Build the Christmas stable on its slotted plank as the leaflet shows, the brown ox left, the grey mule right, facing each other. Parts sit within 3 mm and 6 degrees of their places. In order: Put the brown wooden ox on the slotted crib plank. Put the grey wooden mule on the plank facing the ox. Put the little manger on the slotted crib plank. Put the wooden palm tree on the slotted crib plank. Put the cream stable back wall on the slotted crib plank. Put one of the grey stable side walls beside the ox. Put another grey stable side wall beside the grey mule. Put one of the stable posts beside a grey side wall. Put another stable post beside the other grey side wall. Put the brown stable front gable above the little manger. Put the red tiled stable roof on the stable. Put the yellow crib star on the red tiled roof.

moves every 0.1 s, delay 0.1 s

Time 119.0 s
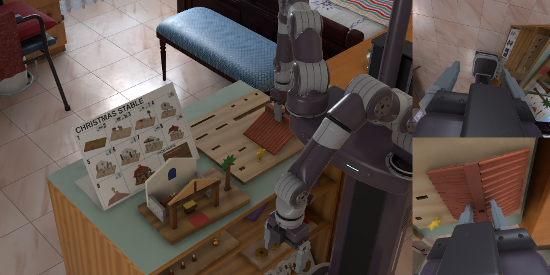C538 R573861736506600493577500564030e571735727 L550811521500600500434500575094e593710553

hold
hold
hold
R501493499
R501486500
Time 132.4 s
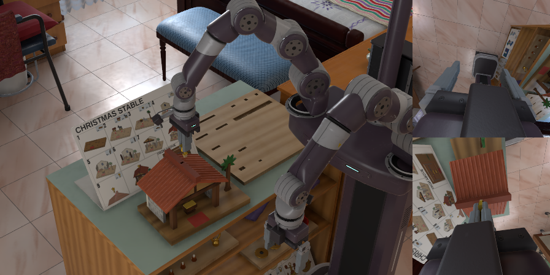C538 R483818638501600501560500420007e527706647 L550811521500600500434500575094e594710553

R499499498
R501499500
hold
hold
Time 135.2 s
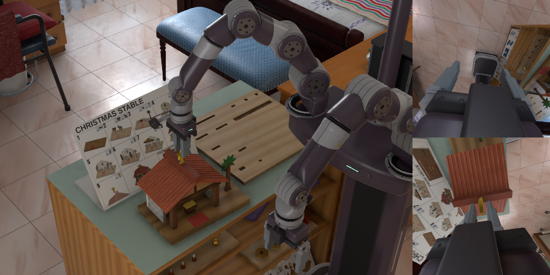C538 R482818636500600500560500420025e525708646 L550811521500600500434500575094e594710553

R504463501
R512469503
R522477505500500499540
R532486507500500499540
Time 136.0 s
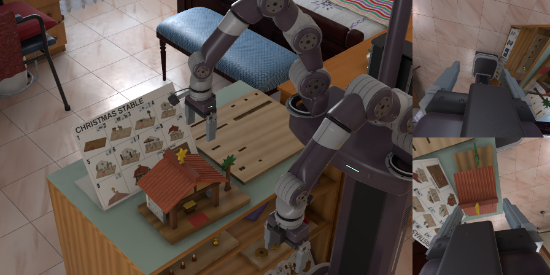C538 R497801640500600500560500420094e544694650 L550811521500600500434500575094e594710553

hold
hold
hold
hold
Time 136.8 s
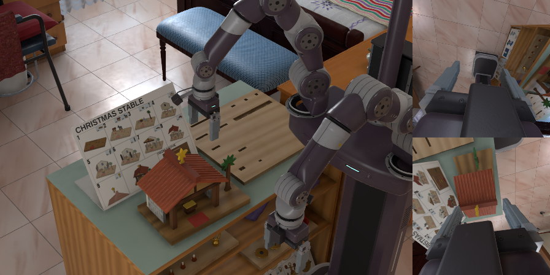C538 R499801640501600500560500420094e546693651 L550811521500600500434500575094e594710553

hold
hold
hold
hold
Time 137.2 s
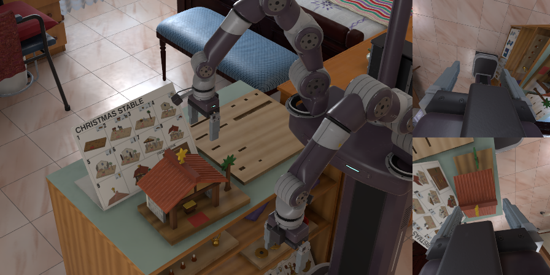C538 R499801640501600500560499420094e546693651 L550811521500600500434500575094e594710553

done
